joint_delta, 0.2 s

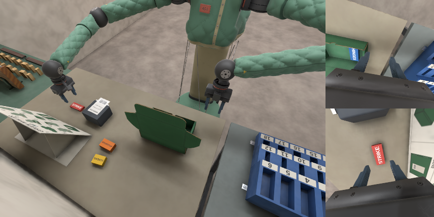R joints 64 60 -68 77 -108 87 -75, 845 -619 110, 0 -10 -99, 100 1 -1, 57. L joints 96 50 -113 127 68 -71 82, 639 178 162, 22 1 -98, -1 100 1, 56. Torso joints 743. Base. Camera 1186 187 781, -56 -30 -77, -43 90 -3

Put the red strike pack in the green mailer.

R496499499494498493503500 L500501500500500500500500 B500500500
